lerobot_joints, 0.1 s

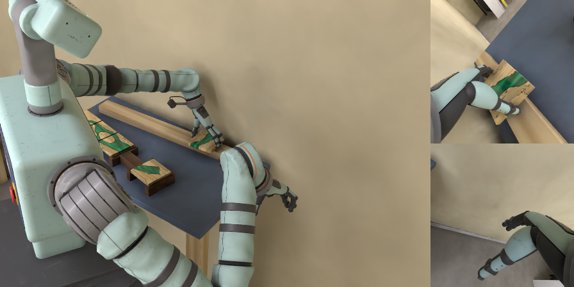R joints 31 35 -17 130 82 -140 96, 424 -197 254, 0 0 -100, 100 0 0, 81, tips 13 -10 103, 18 89 104, 3 90 105. L joints 44 47 -38 44 112 -77 -49, 527 397 43, -9 15 -98, -50 85 18, 81, tips 18 -16 107, 18 -113 87, 4 -113 90. Torso joints 386. Base. Camera -109 -921 1081, 38 72 -59, 90 -44 4
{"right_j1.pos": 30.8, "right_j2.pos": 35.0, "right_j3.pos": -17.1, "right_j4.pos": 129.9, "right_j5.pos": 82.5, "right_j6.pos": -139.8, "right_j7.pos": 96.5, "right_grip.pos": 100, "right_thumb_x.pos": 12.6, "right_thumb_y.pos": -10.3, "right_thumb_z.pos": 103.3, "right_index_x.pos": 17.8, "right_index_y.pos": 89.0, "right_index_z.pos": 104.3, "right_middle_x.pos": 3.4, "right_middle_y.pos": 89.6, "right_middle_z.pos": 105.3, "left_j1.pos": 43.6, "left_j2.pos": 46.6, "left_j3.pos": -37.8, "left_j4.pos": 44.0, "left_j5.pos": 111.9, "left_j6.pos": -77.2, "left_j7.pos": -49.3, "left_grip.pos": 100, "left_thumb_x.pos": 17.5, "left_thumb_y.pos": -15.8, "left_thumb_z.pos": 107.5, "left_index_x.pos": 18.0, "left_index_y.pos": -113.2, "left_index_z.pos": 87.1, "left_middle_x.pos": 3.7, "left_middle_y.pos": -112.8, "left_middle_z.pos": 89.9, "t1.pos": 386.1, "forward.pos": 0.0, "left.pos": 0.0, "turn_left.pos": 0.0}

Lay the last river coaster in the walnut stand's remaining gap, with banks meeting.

{"right_j1.pos": 30.8, "right_j2.pos": 35.1, "right_j3.pos": -17.0, "right_j4.pos": 130.0, "right_j5.pos": 82.5, "right_j6.pos": -139.9, "right_j7.pos": 96.6, "right_grip.pos": 100, "right_thumb_x.pos": 12.6, "right_thumb_y.pos": -10.3, "right_thumb_z.pos": 103.3, "right_index_x.pos": 17.8, "right_index_y.pos": 89.0, "right_index_z.pos": 104.3, "right_middle_x.pos": 3.4, "right_middle_y.pos": 89.6, "right_middle_z.pos": 105.3, "left_j1.pos": 43.2, "left_j2.pos": 48.5, "left_j3.pos": -37.6, "left_j4.pos": 47.6, "left_j5.pos": 112.4, "left_j6.pos": -78.2, "left_j7.pos": -46.6, "left_grip.pos": 87, "left_thumb_x.pos": 17.3, "left_thumb_y.pos": -26.0, "left_thumb_z.pos": 106.6, "left_index_x.pos": 18.0, "left_index_y.pos": -109.4, "left_index_z.pos": 90.0, "left_middle_x.pos": 3.6, "left_middle_y.pos": -110.5, "left_middle_z.pos": 91.2, "t1.pos": 386.2, "forward.pos": 0.0, "left.pos": 0.1, "turn_left.pos": 0.0}
